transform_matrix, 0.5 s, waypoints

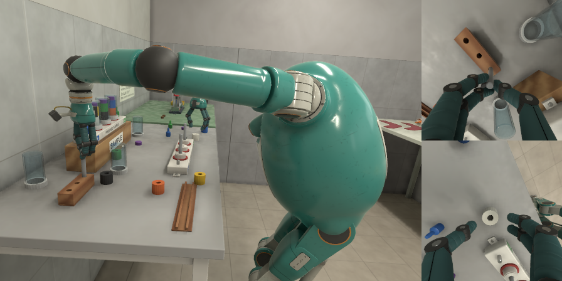R 508 -304 75, -1 0 -100, -99 17 1, 53, tips 0 -36 145, 12 35 147, -12 35 147. L 611 341 109, 0 0 -100, 91 -40 0, 0, tips 0 8 145, 12 -13 147, -12 -2 144. Base. Camera 43 936 386, 29 -92 -28, -95 -32 7
right matrix: -0.165 -0.986 -0.008 0.508 -0.986 0.165 0.000 -0.304 0.001 0.008 -1.000 0.075; gripper: 0.053; thumb: 0.000 -0.036 0.145; index: 0.012 0.035 0.147; middle: -0.012 0.035 0.147
left matrix: 0.404 0.915 0.001 0.611 0.915 -0.404 0.000 0.341 0.001 0.001 -1.000 0.109; gripper: 0.000; thumb: 0.000 0.008 0.145; index: 0.012 -0.013 0.147; middle: -0.012 -0.002 0.144
base: 0.000 0.000 0.000

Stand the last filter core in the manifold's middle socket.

right matrix: -0.165 -0.986 -0.001 0.513 -0.986 0.165 0.000 -0.301 0.000 0.001 -1.000 0.064
left matrix: 0.405 0.914 -0.005 0.595 0.914 -0.405 0.010 0.298 0.008 -0.009 -1.000 0.202; gripper: 0.001; thumb: 0.000 -0.011 0.135; index: 0.012 0.010 0.136; middle: -0.012 0.008 0.138
